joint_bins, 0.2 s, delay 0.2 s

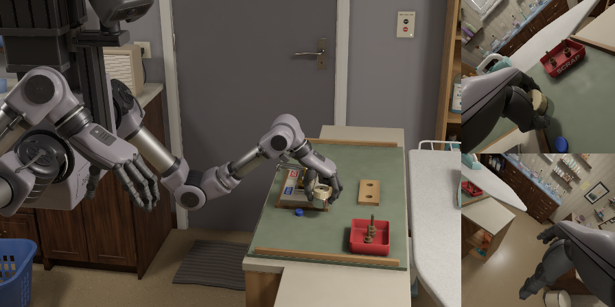R joints 50 96 120 -79 98 -150, 305 -370 416, 0 0 -100, 100 0 0, 96, tips 15 -12 123, 26 105 124, 5 106 125, -16 106 122, -40 102 103. L joints 29 10 100 11 -92 1, 596 327 77, 0 0 -100, -100 2 0, 42, tips 15 -16 124, 23 -73 125, 5 -73 125, -11 -40 61, -27 -38 55. Torso joints 674. Base. Camera 728 -1313 927, -21 89 -40, 98 21 -4

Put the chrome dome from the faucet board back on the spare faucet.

129 127 128 128 129 128 255 128 128 128 128 128 128 128 128 128 128 128 128 128 128 128 125 157 140 158 122 140 71 128 128 128 128 128 128 128 128 128 128 127 126 128 128 127 128 128 128 128
